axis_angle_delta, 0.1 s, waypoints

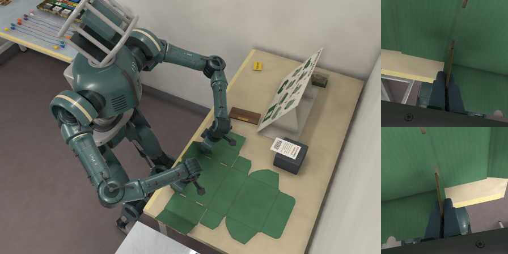R 401 -118 66, -38 0 -93, 0 -100 0, 2. L 400 112 64, -38 0 -92, 0 -100 0, 2. Base. Camera 879 -731 1361, -35 54 -77, 86 51 -4

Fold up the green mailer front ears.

right position: 0.9 0.1 -1.2; rotation: 0.01 1.00 0.01 14.2; gripper: 0.0
left position: 1.0 0.1 -1.0; rotation: 0.01 1.00 0.00 14.2; gripper: 0.0
base: -0.1 0.0 0.0
